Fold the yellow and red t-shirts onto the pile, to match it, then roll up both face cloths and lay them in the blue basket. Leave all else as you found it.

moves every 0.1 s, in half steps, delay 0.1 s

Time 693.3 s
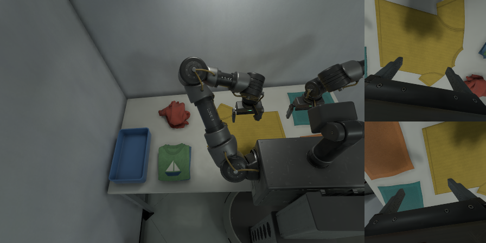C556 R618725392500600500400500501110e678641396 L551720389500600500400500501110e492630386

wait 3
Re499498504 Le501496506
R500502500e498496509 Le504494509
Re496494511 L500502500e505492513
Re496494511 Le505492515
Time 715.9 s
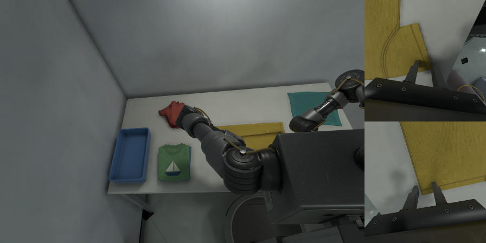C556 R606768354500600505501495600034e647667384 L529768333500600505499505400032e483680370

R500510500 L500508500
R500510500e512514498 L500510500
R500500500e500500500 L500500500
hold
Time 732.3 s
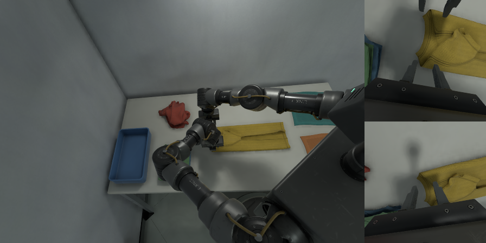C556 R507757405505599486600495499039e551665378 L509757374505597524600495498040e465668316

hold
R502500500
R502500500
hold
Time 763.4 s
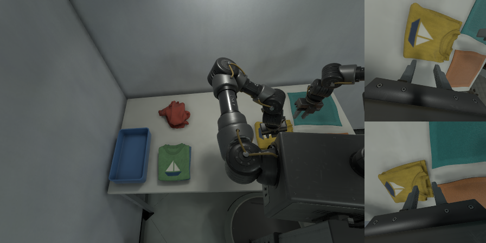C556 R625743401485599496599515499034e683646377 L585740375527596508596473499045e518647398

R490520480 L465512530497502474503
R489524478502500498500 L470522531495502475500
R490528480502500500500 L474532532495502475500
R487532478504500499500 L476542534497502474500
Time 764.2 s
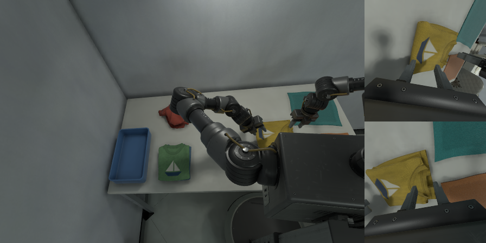C556 R621754393487599500599513499040e680654378 L574751388558581501581442500048e478666382

R497510495502502500500 L498516509501502494500e494516491
Le500502500
R502500498500500500500 L502498500500500500500
hold
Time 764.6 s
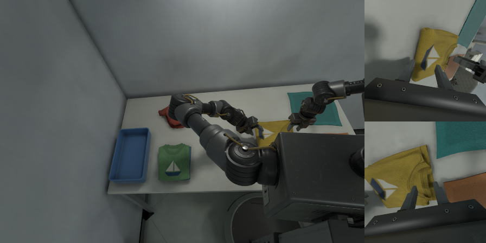C556 R619757391487599500599513498040e679656378 L572756391564577499577436499051e475670379

hold
hold
hold
hold
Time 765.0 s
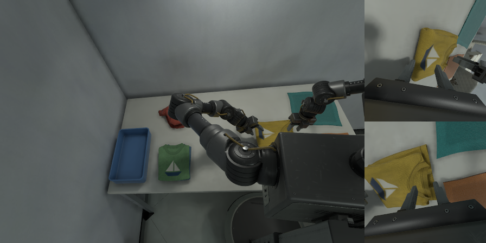C556 R619757391487599500599513499040e679656378 L572756391564577499577436500051e476670379

R502500502 L502500498
R502500502
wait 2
R502512498 L500508500
R502524498 L502514500
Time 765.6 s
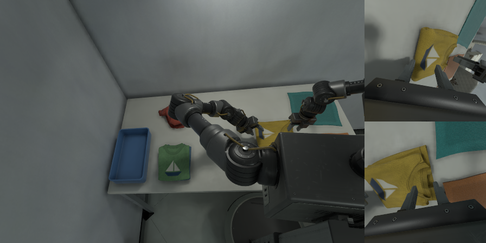C556 R620757391487599500599513499040e679656378 L573756391564577499577436500051e476670379

R502532498500500498500 L502520500
R502530500 L502518502502500500500
R502530498 L500520502
R501530496 L500518500
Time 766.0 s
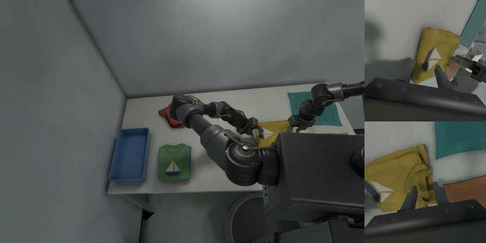C556 R620762391488599500599512499040e678660377 L573759391564577499577436500051e477672379

R500520498 L502512500
hold
L500500500
hold
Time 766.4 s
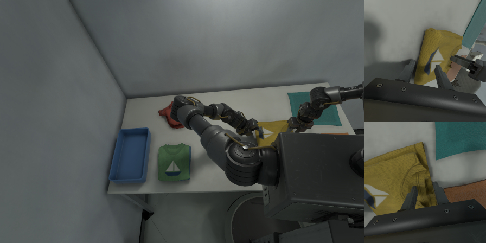C556 R620767391488599500599512499040e677663377 L573762391564577500577436499051e477674379

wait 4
L500502500
R500504500 L500504500
R500508500 L500506500
R500510500 L500508500
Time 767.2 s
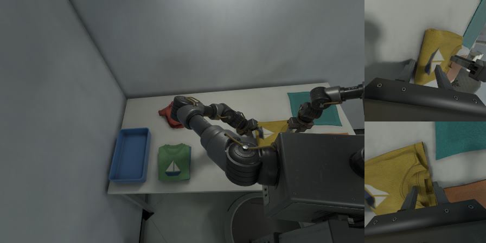C556 R620767391488599500599512499040e677663377 L573762391564577500577436499051e477674379

R500508500 L500510500
R500508500502500500500 L500510500
R500508500 L500508500
R500508500 L500508500
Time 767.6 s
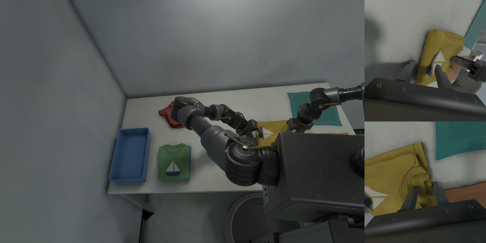C556 R620769391488599500599512499040e677664377 L573764391564577500577436499051e478675379

R500500500 L500500500
hold
hold
hold
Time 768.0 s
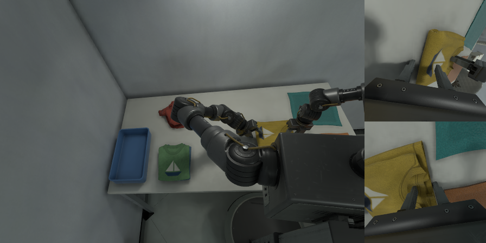C556 R620769390488599500599512499040e677665377 L573764391564577500577436499051e478675379

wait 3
R500502500
R500504500
R500506500
hold
hold
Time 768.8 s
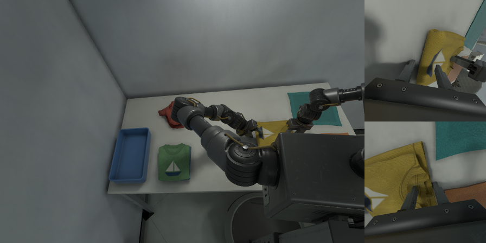C556 R620769391489599501599511499040e677665377 L573764391564577500577436499051e478675379

R500506500500500502496
R498506500
R496506501500500502490
R494506501
R492504500500500502496 L500500500
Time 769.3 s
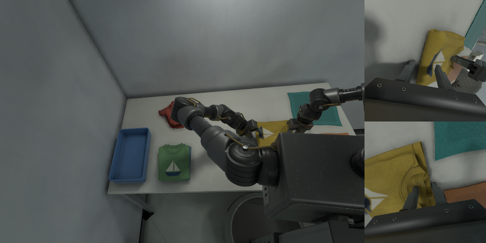C556 R620769391488599501599512499030e677665377 L573764391564577500577436499051e478675379

R490504500
R492504500500500502495
R490504500
R492504500500500500496
